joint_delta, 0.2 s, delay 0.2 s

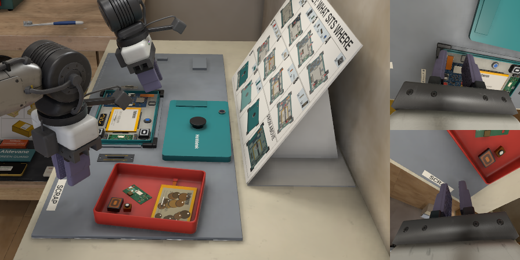R joints 89 32 -91 91 89 -88 -2, 568 -143 71, 0 1 -100, 87 -49 0, 17. L joints 89 41 -95 97 70 -76 70, 607 217 56, 34 6 -94, 18 -98 1, 30. Torso joints 281. Base. Camera 850 -690 518, -13 84 -53, 99 16 1

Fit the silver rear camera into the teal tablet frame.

R502500501500502498500500 L499620504531509520424500 T497 B500500500
